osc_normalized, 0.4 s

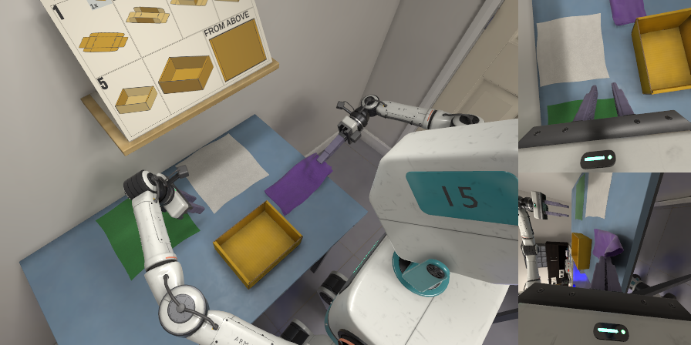R 446 -302 64, 7 88 -47, -4 -47 -88, 2. L 612 132 101, -5 -43 -90, -99 11 0, 35. Base. Camera 183 332 969, 36 -41 -84, -73 -69 2

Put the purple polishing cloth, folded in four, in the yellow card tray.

[0.008, 0.145, 0.268, -0.233, 0.022, 0.009, 1.00, 0.000, 0.000, 0.000, 0.000, 0.000, 0.000, 0.46, 0.000, 0.000, 0.000]
